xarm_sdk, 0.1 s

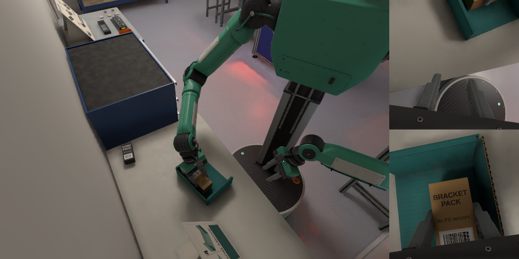R 514 -213 38, 10 44 -89, 97 -24 -1, 55. L 383 26 146, 23 -40 -89, -74 -66 10, 40. Camera 898 31 927, -53 -37 -76, -56 83 -1
right.set_servo_cartesian([513.6, -213.2, 38.4, -179.6, -26.9, 76.2])
right.set_gripper_position(422)
left.set_servo_cartesian([383.2, 26.0, 145.8, 173.3, -26.6, -45.3])
left.set_gripper_position(312)

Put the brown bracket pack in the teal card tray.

right.set_servo_cartesian([513.8, -213.3, 29.7, -179.9, -26.9, 76.2])
right.set_gripper_position(346)
left.set_servo_cartesian([383.1, 26.0, 145.8, 173.3, -26.6, -45.3])
